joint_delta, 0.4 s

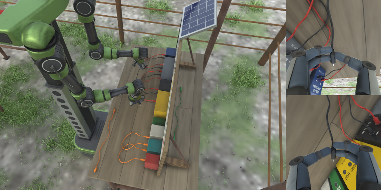R joints -30 5 85 2 -110 -12, 434 15 940, 20 31 -93, 72 60 35, 6, tips 0 -13 127, 12 8 130, -12 11 131. L joints 14 -7 96 -32 -109 -44, 383 363 940, 16 12 -98, -87 49 -8, 6, tips 0 11 127, 12 -11 130, -12 -12 131. Torso joints 838. Base. Camera 619 -783 2248, -11 55 -83, 98 20 0

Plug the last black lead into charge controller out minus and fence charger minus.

R507523470437536331494t500507496i500494496m500492495 L414533457437527392494t500494497i500506497m500508496 B500500500
